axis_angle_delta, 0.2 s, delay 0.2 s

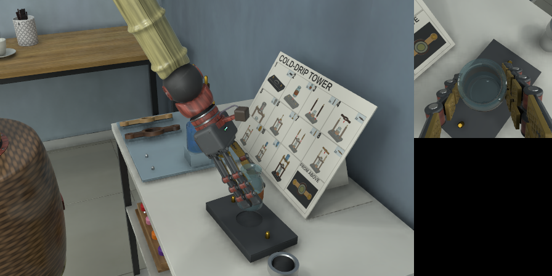R 560 -278 104, 35 -44 -82, -79 -62 -1, 55. Base. Camera 83 -908 664, 44 76 -48, 86 -51 -2

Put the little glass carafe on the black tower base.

position: -0.1 -0.1 -0.7; rotation: -0.34 -0.17 -0.92 0.8; gripper: 5.0
base: 0.0 0.0 0.0
